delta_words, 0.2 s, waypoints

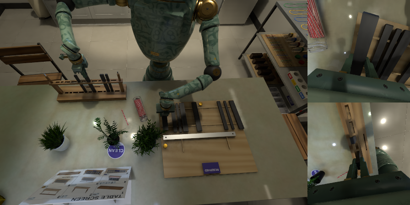R -415 782 621, -1 100 -1, -6 1 100, 9. L 90 939 423, 1 100 0, 100 -1 6, 33. Base. Camera 1013, 2 88 48, 100 -2 0

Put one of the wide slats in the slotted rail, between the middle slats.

R left 1 down 5 tipaway 0 close 9 L left 8 up 10 away 4 tipaway 1 ccw 6 tipleft 3 close 33 B500500500
